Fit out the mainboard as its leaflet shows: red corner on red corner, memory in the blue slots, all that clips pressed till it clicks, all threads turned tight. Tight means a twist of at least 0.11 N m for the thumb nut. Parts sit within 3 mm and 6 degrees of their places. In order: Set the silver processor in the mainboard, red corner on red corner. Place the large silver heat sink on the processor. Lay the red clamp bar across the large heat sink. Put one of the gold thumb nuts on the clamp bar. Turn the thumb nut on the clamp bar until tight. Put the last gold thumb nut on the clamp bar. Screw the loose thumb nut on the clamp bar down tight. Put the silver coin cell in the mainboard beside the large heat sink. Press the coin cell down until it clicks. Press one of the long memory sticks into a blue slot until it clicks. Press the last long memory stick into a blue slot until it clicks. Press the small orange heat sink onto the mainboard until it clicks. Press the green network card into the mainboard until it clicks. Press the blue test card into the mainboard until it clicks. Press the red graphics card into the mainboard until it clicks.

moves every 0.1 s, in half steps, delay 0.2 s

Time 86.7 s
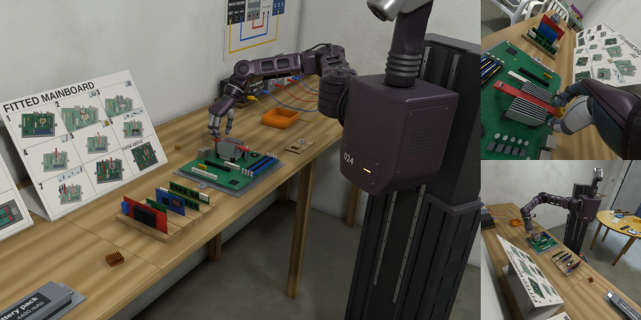C526 R492640588500600500426500433029t513520605i520559605m506565607r491534555l482533550e570582592

R462500499m500498500
R460498462i499497500m500501501
R484496446
R513498452m500501500
R532498457
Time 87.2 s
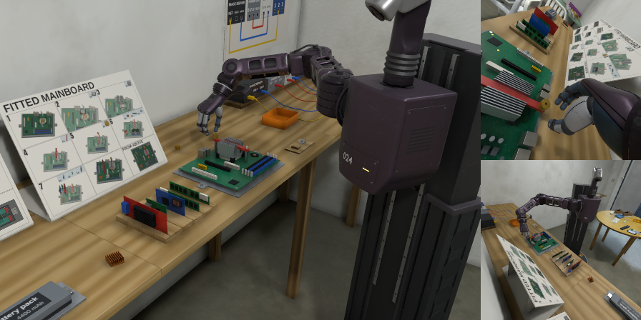C526 R483640588500600500426500433026t513520605i520559605m505558606r491534555l482533550e563582593

R542498461
R554500486t512502501
R558504517
R528504536t508502500
R493500535t501500500
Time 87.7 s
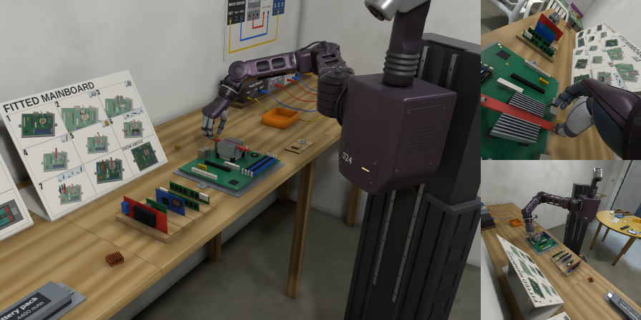C526 R493640581500600501426501433026t511519605i520558605m505559605r491534555l482533550e573580592

R472500529
R465500534t498499500
R462502540m496495499
R467504533m498492498
R474500507m500498499
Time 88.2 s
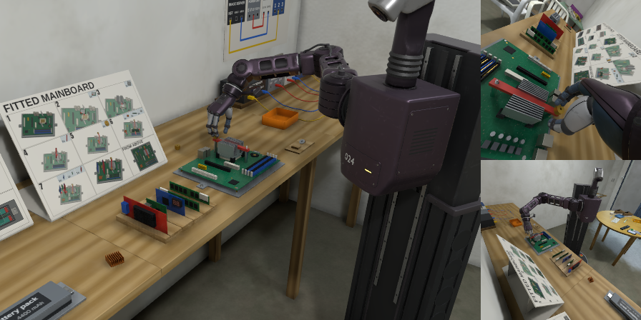C526 R491640589500600500426500432030t513520605i522563606m506562606r491534555l482533550e568583593

R482496476
R499498463
R513504466
R517506477m500501501
R511506486
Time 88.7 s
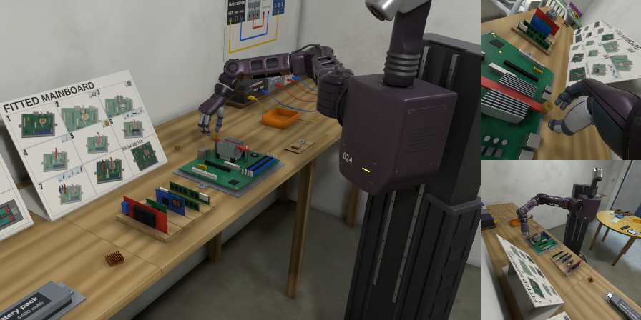C526 R487641587500600500426500433026t513520605i520558606m505558605r491534555l482533550e566582593

R505502493
hold
hold
hold
Rt500505500i500494500m500494500
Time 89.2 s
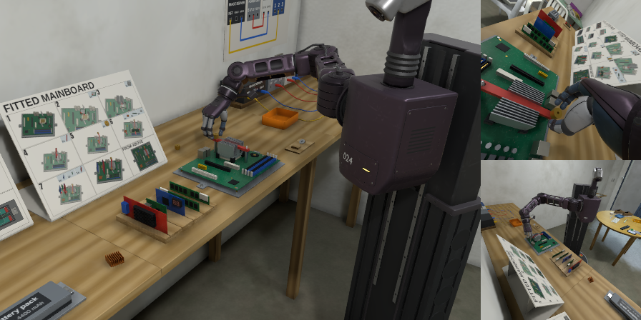C526 R489641586500600500426500433026t513520605i520558606m505559606r491534555l482533550e568582593

hold
Rt500505500i500494500m500494500
Rt500504500i500494500m500494500
Rt500500499i500494500m500494500
Rt500499500i500494500m500494500
R498500498i500499499m500494499
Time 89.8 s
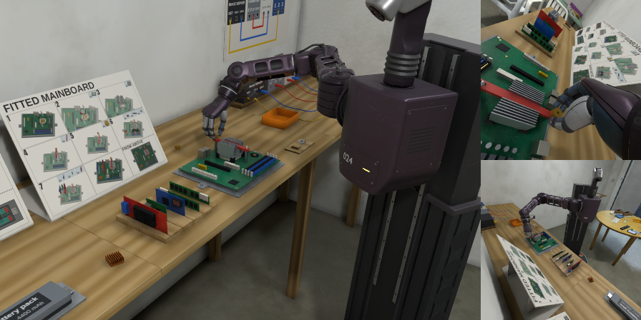C526 R489641586500600500426500433013t513524604i520550606m505549606r491534555l482533550e568582593

Rt501507499i499496498m500497498
Rt501517495i499493497m500495496r500500498l500501498
Rt502519494i498491497m499494496l501500498
Rt502517495r500500497l501500498
Ri498490497m499493497l501500498
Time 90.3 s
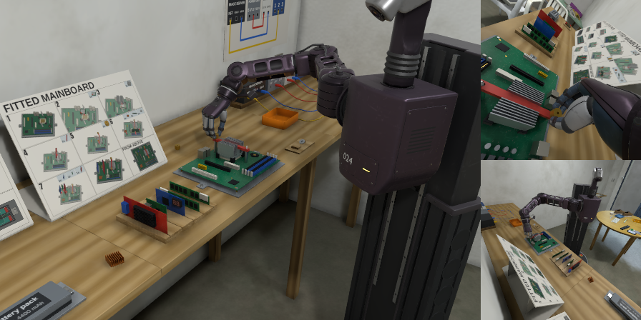C526 R489642586500600500426500433010t512526604i520549606m505548605r491534554l482533549e568582593

R498498498500512500500r500500498l500500498
R498498498500534500500r500500498l500500498
R500500498500552500500
R500500498500560500500r500500498l500500498
R500500498502560500500t504517494r500500498e498430491
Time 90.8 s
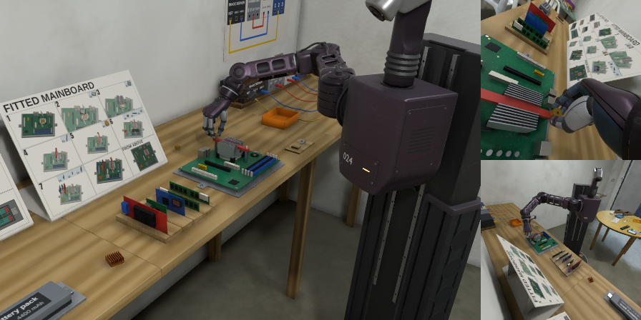C526 R489642586500600500414500450009t511526604i521548606m505547605r492534551l482533546e570578592

R500500498502560500500t506519493i497490496m500492496r500501498l500501498
R500498498500556500500t507516495m500493497r500501498
R499498496498546500500
R499500494498538500500t510517494i497489495m500492496r500501499l500501499
R499500496500538500500t510521492i497488495m500490495
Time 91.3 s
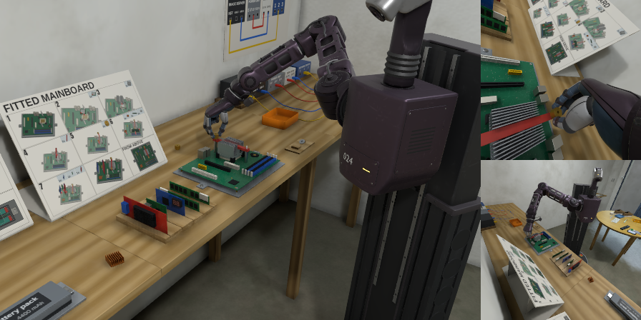C526 R489642586500600501400500496008t508527604i521547606m505547605r492534548l482534543e565557588

R500500498500548500500t510522491r500501499
R500500498500556502500m500489494r500501499l500501500
R498498498500562500500m499488494
R498498498500562500500
R498498498500562500500t512520492m498486493
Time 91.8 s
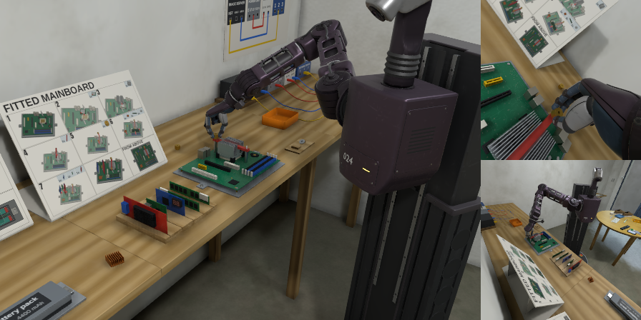C526 R489642586500600500407500537007t508528603i521546605m506549606r492536547l481535543e569566591

R498498498502562500500
R498498498502562500500t514521492
R498498498500554500500
R500498498500532500500
hold
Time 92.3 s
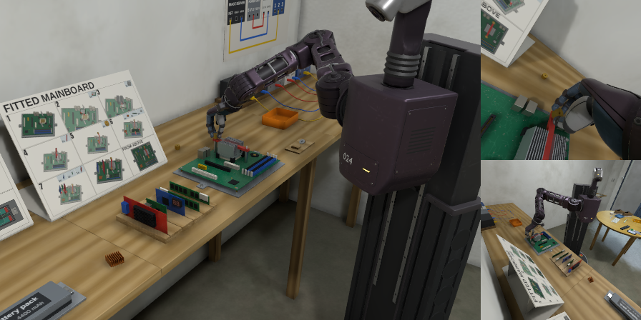C526 R489642586499600500437499578006t507528603i521545605m502549606r492536547l481535543e562572592

Rt515521491i496490495
hold
Rt509518493i497491496
Rt496502500i500497499m502494498
R507498497t490490503i502501500m500502500
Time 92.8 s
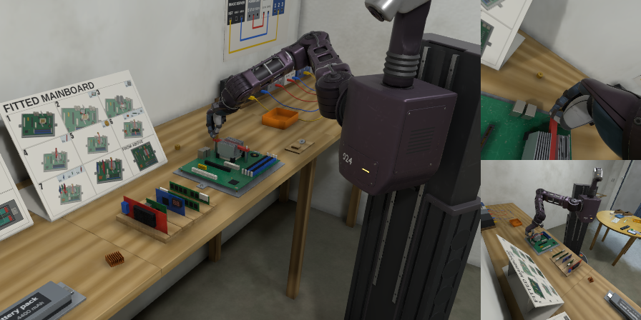C526 R488642586499600501441499581000t523538600i519544604m502548605r492536547l481535543e561572592

Rt490488503i501503500m499505500
Rt490486503i501504500m499506500
Rt490482502i500512500m500510500r500499502l500500501
Rt492486501m502508500r500498505l501498504
Rt497494501i499508501m502504500r500500504l500499503
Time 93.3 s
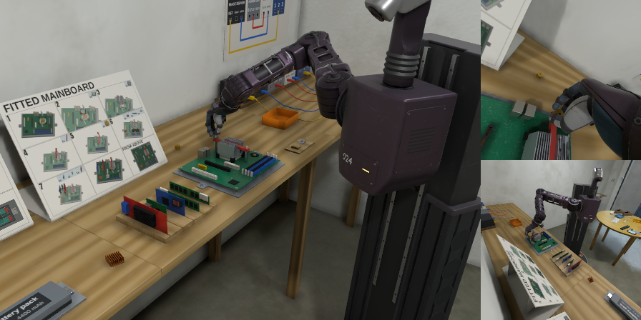C526 R489641586499600501441499581017t514523604i521550605m502555606r492536547l481535543e561572592

Rt500501501m502501500r500500502l501498504
R499500496500468498500t502504500r500500502l500500502e524498500
R498500498498422498500m501500500
R502500498498394500500l500500501
R505498497498390500500r500500502l500500501
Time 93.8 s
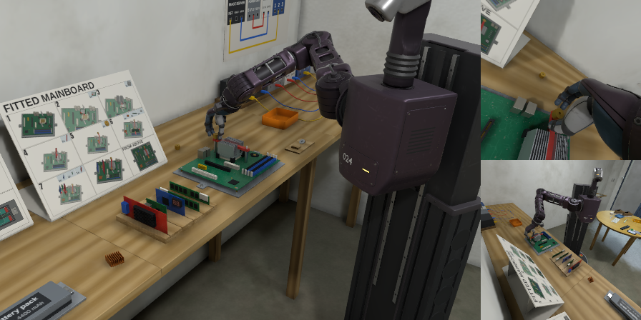C526 R488642586501600500424501565027t512520605i520558606m505559606r492534552l482534548e566571592

R501498496500406502500l500500501
R496496497500432502500l500500501e457424478
R496496501501456504500r500500501
R498498502502466502500r500499501l501499501e492496499
R498498502502466502500e528542515
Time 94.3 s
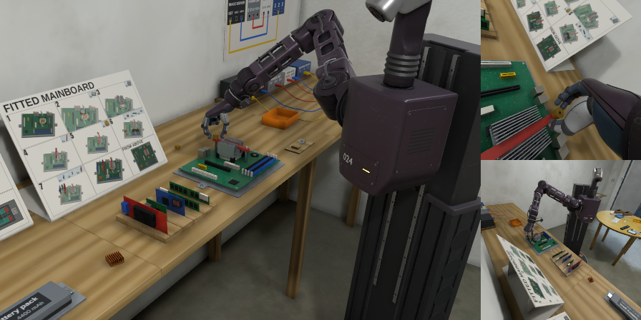C526 R489642586500600501400500496026t512520604i520558606m505559606r492534555l482533549e563555587

R499498496498464500500
R501500496498464500500
R501502496500446498500
R499500496502416498500
R508496487500416500500
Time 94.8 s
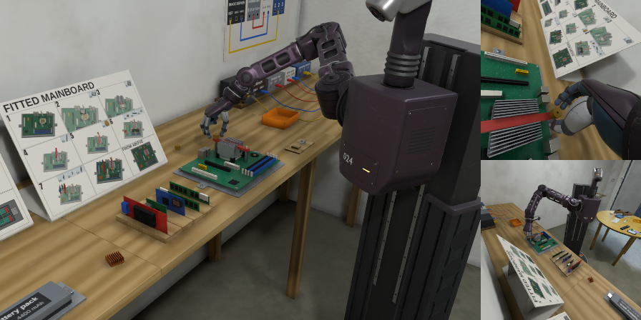C526 R489642586501600500409501459026t512520604i520558606m505559606r492533555l482533550e570570591

R529490477498452502500
R535490486500486500500
R520492512
R496498534
R477502536
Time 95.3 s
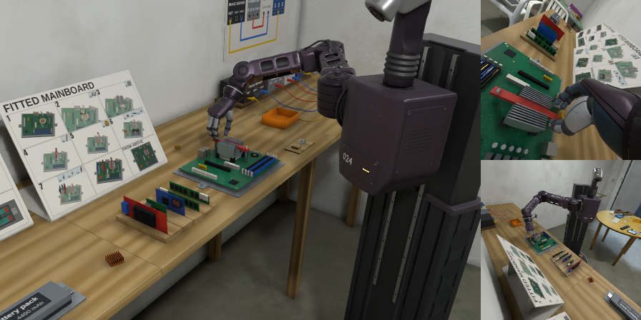C526 R494640585500600500426500433026t512520604i520558606m505560606r492533555l482533550e572578592

R471502535m499494498
R469502533m499492498
R463502515i497494499
R457500480i498492498m500499500
R470498452i500498499m500501500
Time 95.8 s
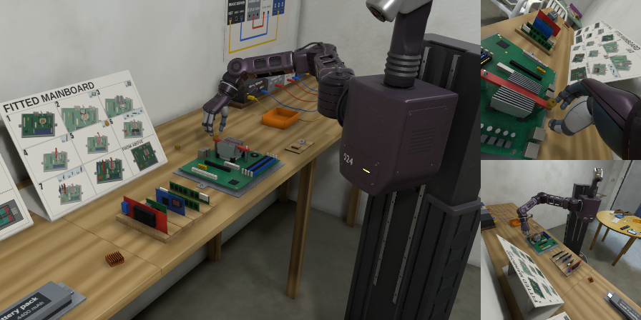C526 R487640592500600499426500433026t512520604i520560606m505558605r492533555l482533550e565581593

R499498449i500501500
R525498456
R536498458
R548500472t508501501e539484497
R560502503t513501501
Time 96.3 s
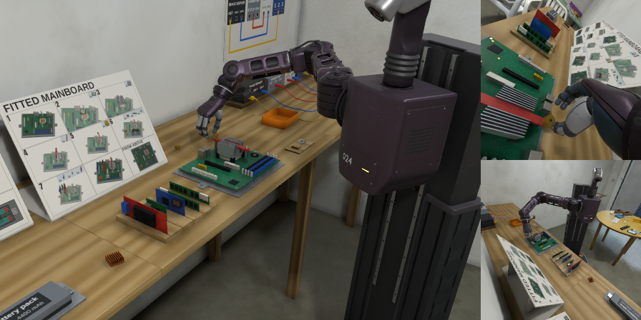C526 R487640582499600501425500433027t501519603i520559605m505559605r492533555l482533550e566578593

R543504530498500500500t511502501
R509502538t502501500
R482500533t499500500
R470500531
R460502537m498499500
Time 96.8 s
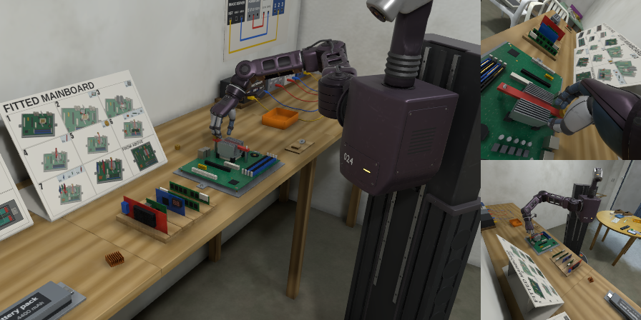C526 R495640586501600499427500432027t514520604i520559605m509560605r492533555l482533550e572579592

R451502544m496497500
R447504535m493494499
R465510504m496494499
R489502471m499499500
R514496460m500501500
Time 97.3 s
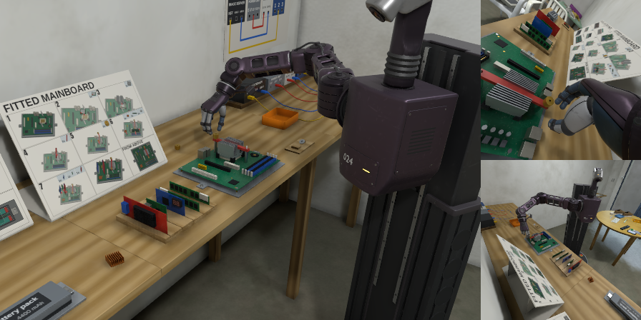C526 R486641592501600499426500433026t513520604i520559605m505558605r492533555l482533550e563581593

R520500469
R514506482
R506506491
hold
hold
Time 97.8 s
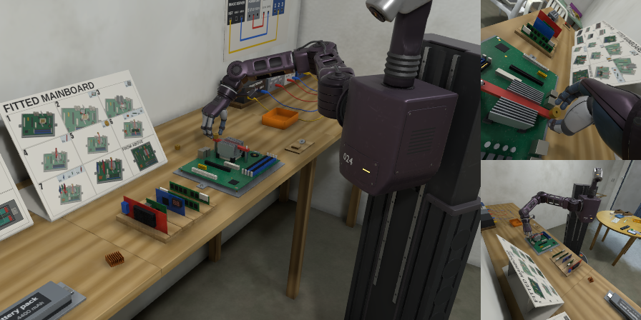C526 R489641586500600500426500433026t513520604i520559605m505559605r492533555l482533550e567579593

hold
Rt500505500i500495500m500495500
hold
Ri500495500m500495500
Rt500504500i500495500m500495500
Rt500499500i500495500m500495500
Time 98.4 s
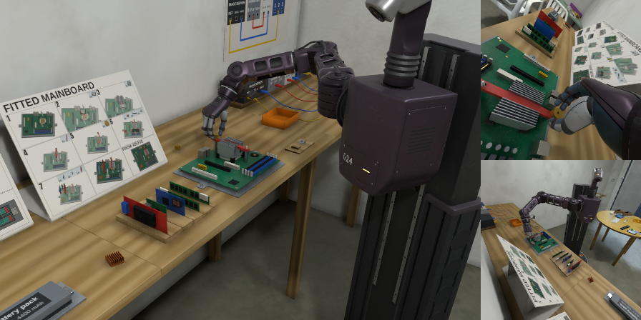C526 R489641586500600500426500433018t513524605i520554605m505554605r492533555l482533550e567579593

Ri500494500m500495500
Ri500494500m500495500
Rt500501500i500497500m500499500
Rt500510498i499496498m500497498
Rt501519495i498493497m500493496r500500498l500500498
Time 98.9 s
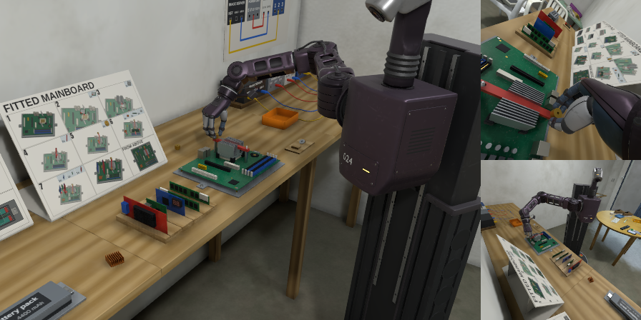C526 R489641586500600500426500433013t513523605i520548606m505549606r492533555l482533550e567579593

Rt502523491i498490495m499490494
Rt502521492i498489495r500500497
Rt502522492i498487495m499489495l501500498
Rr500500498
R498498500500512500500t501518494i498489496m501491496r500500498l501500498
R498498500500534500500t500520492m501490495r500500498l500500498
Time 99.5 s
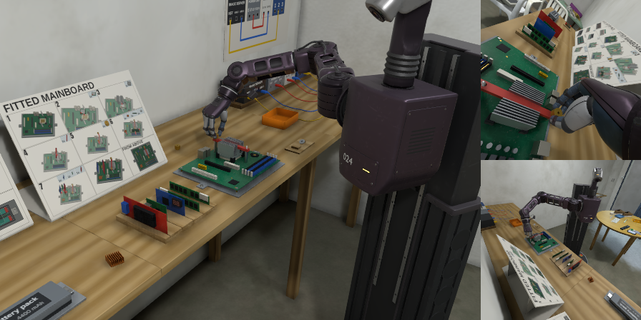C526 R489641586500600500426500433009t514526604i520548605m504548605r492533552l483533547e567579593

R498500500500552500500t500522492i498488495m500489495r500500498
R500500500500560500500r500500498l500500498
R500500500502562500500t502520493i498491496m498489495l500501498
R500500500502562500500t504522492i497491496m499487494r500501498
R498498500502554500500t505521492e448396472
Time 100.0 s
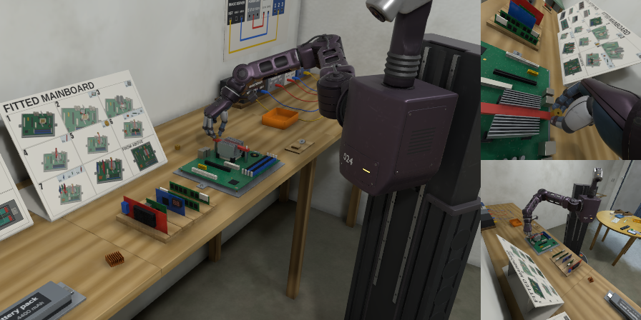C526 R489641586500600500407500464009t511526604i521546605m505549606r492533549l482533544e570569591

R499500496498540500500i497490496l500501500e453428477
R501500494498532500500t508520492m498487493r499501499e502496498
R501500496498532500500
R500500498500542500500
R500500500502552498500t512520492r500501500l500501499
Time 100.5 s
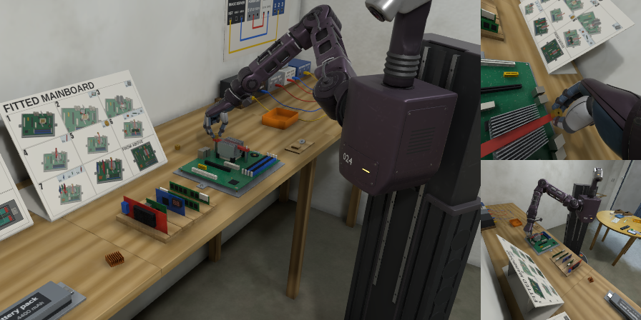C526 R489642586500600499400500505007t507528603i520545605m504549605r492535547l482534543e566558588

R498498500502558500500
R498498500500560500500t515520493m502486493
R498498500500560500500
R498498500500562500500e478530508
R499498494500560500500t516520492i496488494m497486492
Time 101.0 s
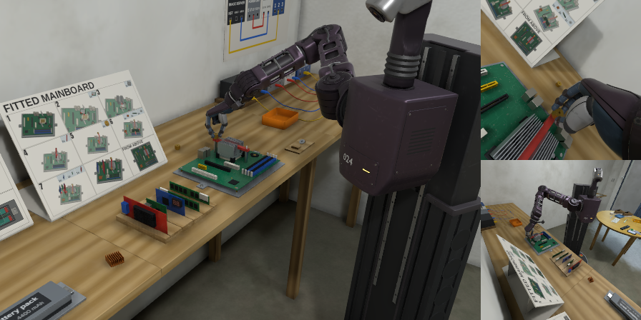C526 R489642586500600500412500547006t506529603i521547605m506549606r492535547l482535543e569569591

R500498492500558500500
R499498494500544498500
R496498489t508519493i498487496m500494498e478498500
hold
hold
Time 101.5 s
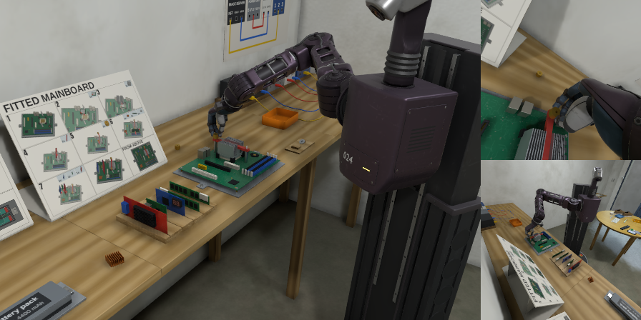C526 R490642587500600500441500581001t506531603i520548605m504540601r492536547l482535543e562573592

Rt509517494i496486495m500495498
R494492489t509515494i495487495r500501500
R494468489t509506498i497494497m500503500r500500501l500500501e499474496
R484446487498492500500t507491502i498505499m501513502r500499503l501498505e496452491
R453442481500476500500t505482503i500514499m501518501r500499505l501497506e481462492
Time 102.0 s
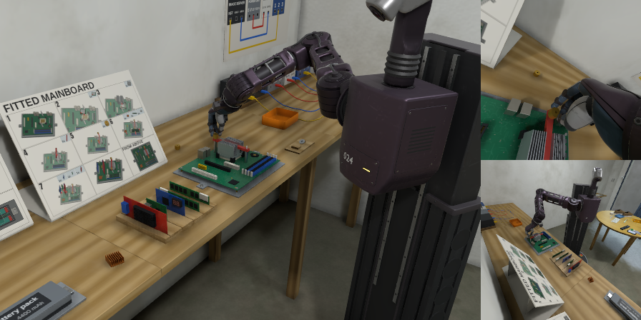C526 R490641587500600500442500581000t504536601i521548606m504540603r492536547l482535543e562571592

R424456482500462500500t502481503m501515501r500499504l501498505e462488495
R408468483500452500500i500510501l500500503e452508497
R404476482500450500500r500500502l500500501
R404480480500450500500l500500501
R412488481500454500500r500500502l500500501
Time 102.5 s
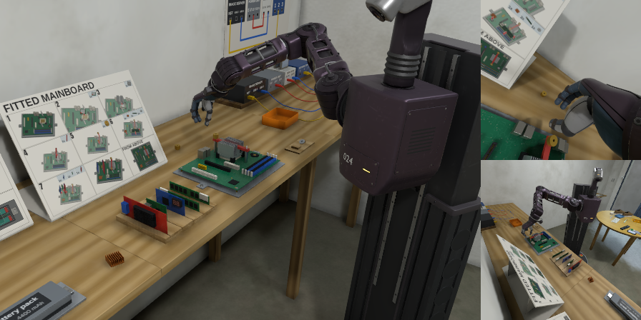C526 R474629583500600500422500563029t512519604i520560605m505561605r492534553l482533549e553568590

R436508486500466502500
R461522491500480502500
R485518495r500499501
hold
hold
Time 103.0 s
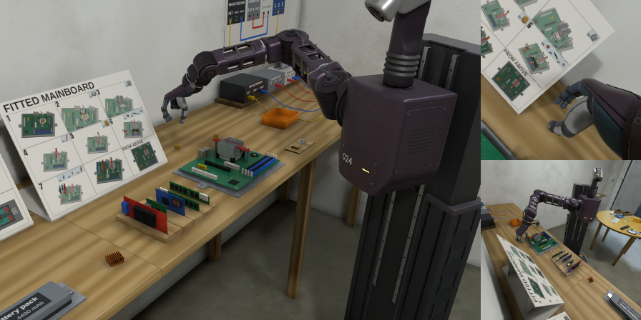C526 R457630580501600500407501537031t512518604i520561606m505561605r492534555l482533550e543572589

R500498498500498500500
hold
B501501498
B506506490
B514515476
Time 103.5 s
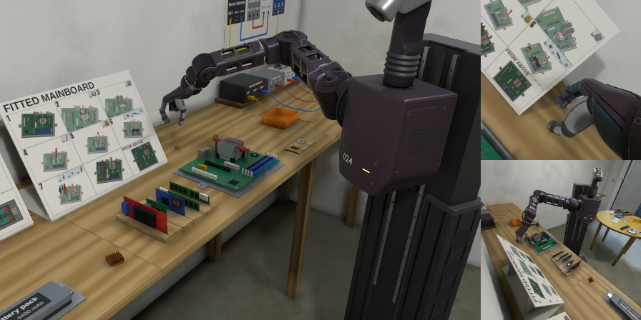C526 R457630580500600500407500536031t512518604i520561606m505561605r492533555l482533550e543572589

B524525461
B533533448
B541539437
B546543429
B548545424
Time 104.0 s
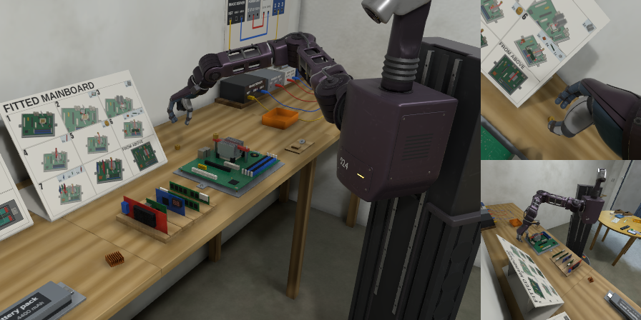C526 R464630582500600500412500548031t512518604i520561606m505561605r492533555l482533550e552572578

B548545424
B547544425
B542540433
B537535441
B529528454
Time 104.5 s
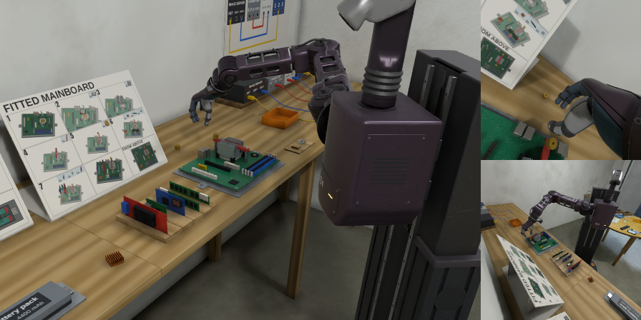C526 R482630583500600500429500571031t512518604i520561606m505561605r492533555l482533550e564572557

B520520468
B510510484
hold
hold
hold
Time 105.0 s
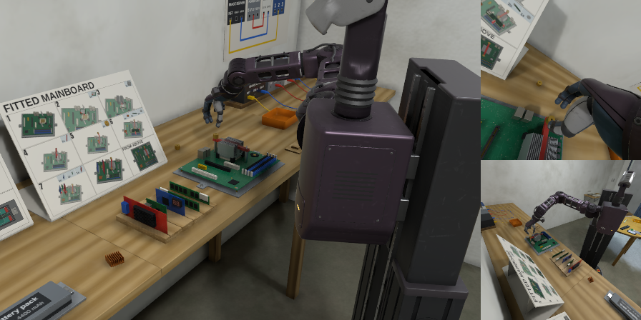C526 R487630583500600500437500577031t512518604i520561606m505561605r492533555l482533550e567572548

hold
hold
hold
hold
R467514512500484500500t500499500i500501499m500501500
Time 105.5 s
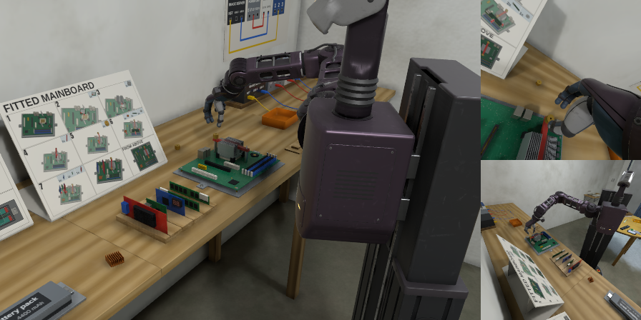C526 R488630583500600500437500577031t512518604i520561606m505561605r492533555l482533550e567572548

R434528526500466500500
R409542538500454500500
R405544541502450500500
R405546541502450500500
R411546538502452500500
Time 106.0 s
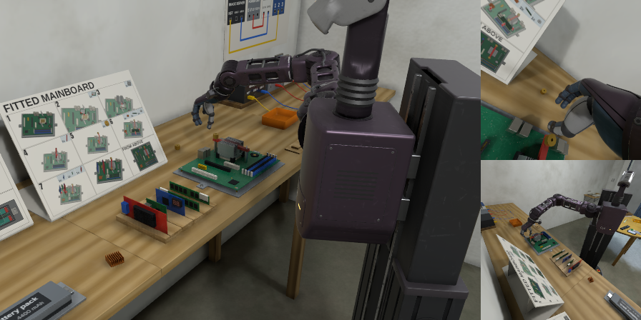C526 R475636589501600499420501560032t512517604i520562605m505562605r492533555l482533550e552581551

R434550526502464502500
R459550515502478502500
R482532507
R496512501502498500500
hold
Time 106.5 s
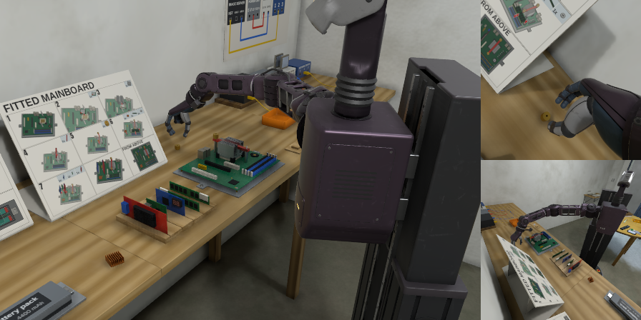C526 R458648596500600499406501533032t512517604i520562605m505562605r492533555l482533550e530594548

hold
hold
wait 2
R503496496
hold
hold
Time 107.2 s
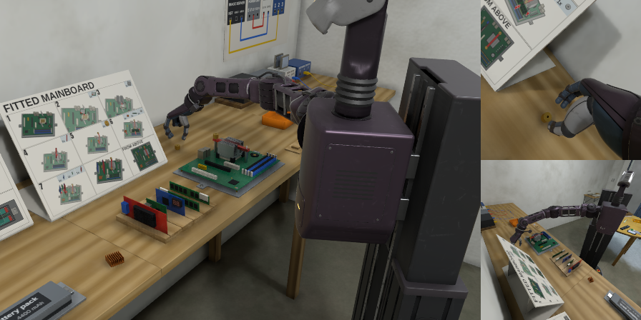C526 R457649597500600500405500533032t512517604i520562605m505562605r492533555l482533550e530594548

hold
R500518498500498500500
R501538496
R501542496502498500500
R501532496
